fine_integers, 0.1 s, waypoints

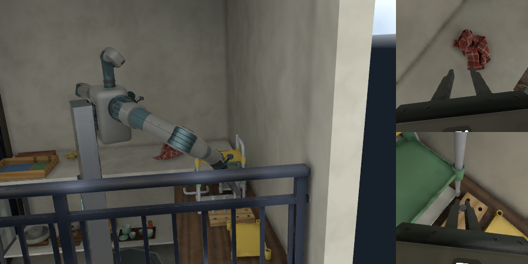R 580 -455 138, 50 9 -86, 17 -99 0, 15. L 370 546 325, 40 17 -90, 41 -91 0, 46. Base. Camera -284 -1939 972, 39 88 -27, 91 -41 -5
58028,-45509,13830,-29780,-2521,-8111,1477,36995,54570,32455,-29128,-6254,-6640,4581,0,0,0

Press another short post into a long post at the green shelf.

58180,-45490,23650,-29751,-2424,-8237,0,36970,54568,32465,-29113,-6212,-6570,4581,0,2,-2
